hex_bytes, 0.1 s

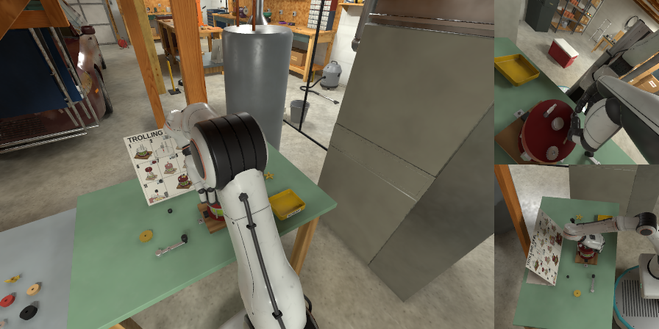R -103 584 511, 2 100 -3, 67 -4 -74, 1, tips 24 49 154, 26 82 156, 9 62 103, -14 57 91, -30 56 83. Base. Camera 722, 0 63 77, 100 0 0

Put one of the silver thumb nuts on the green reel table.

80A8088027FB8125CFFFF8008008007F57F28038018017F48008077E57F48077EE800800800
